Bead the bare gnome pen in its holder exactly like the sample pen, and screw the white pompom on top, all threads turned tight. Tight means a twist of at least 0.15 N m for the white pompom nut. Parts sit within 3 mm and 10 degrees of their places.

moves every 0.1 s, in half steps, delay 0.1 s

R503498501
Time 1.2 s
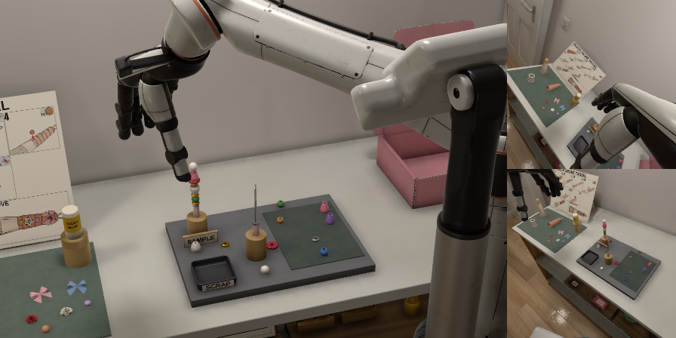C531 R458661533500600500442500582136t521485675i530648677m506649678r482650673l460647646e571631471

Ri499500500m500498500
Ri497500500m500473498r500485502l500497502
Ri494500500m501437479r501441491l502469509
R502500499i493500499m502423446r502416458l509424494
Rm503445439r503430424l510414454
Rm502477457r501468434l506446436
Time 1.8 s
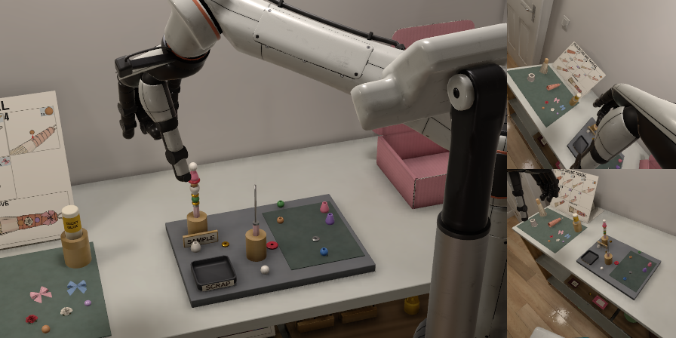C531 R458661533500600500442500582103t521484675i523646677m507573640r484573646l466588650e571631471

Rm501495484r501495466l501486452
Rm500499491r501500492l500501478
Ri500501500m500500493r501500498l501501493
R503506503t500506501i500496500m500500495l501501495
R504516505500502500500t500511501i500490500
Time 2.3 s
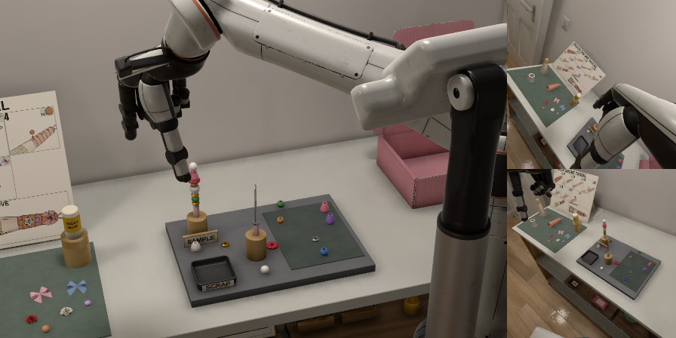C531 R458661533500600500442500582097t521484675i522643678m509562606r486557595l469555587e571631471

R506526513500506500500t500513501i500488500
R510536522502512499500t500513500i500489499
R515542533501516497500t499512500i499488500
R518544540501518497500t499512500i499488500
R519544544503520497500t500513500i500487500
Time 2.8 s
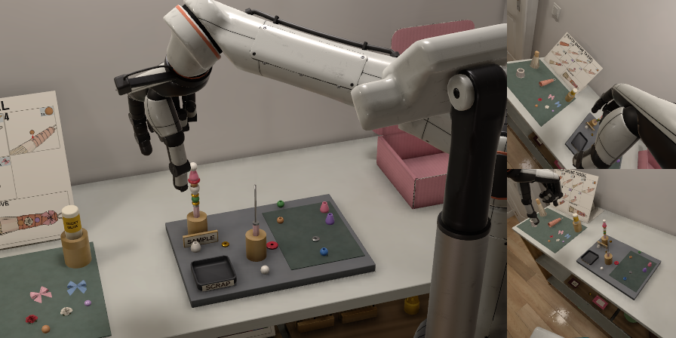C531 R460671539501600500451500587067t521505676i521624678m509562606r486557594l469556585e572631470

R519544544503522497500t500512500i500488494
R518544545503524497500t501510499i501488486
R518542547505522496500t501509495i502488480
R519542548504522494500t501510487i502491485
R519544548502524495500t501509483i501497492
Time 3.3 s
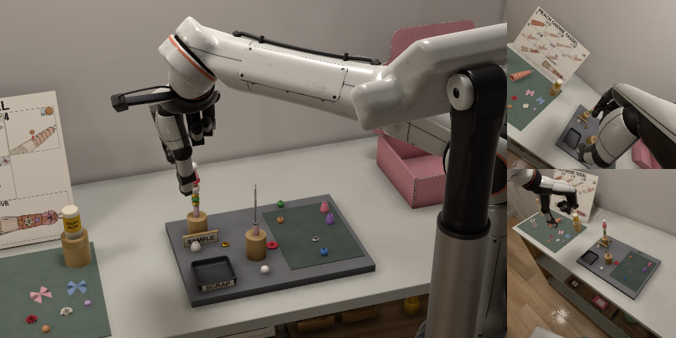C531 R465683551505600502470500595038t522523674i523602660m509562606r486557594l469556585e568631472

R518542547502524495500t499504489i500498498
R520540546502522495500t500504490
R518542547503522497500t501504494
R518542547503522497500t501504496
R519544544502522495500t500500502i500499500m500500499r500501499l501500499
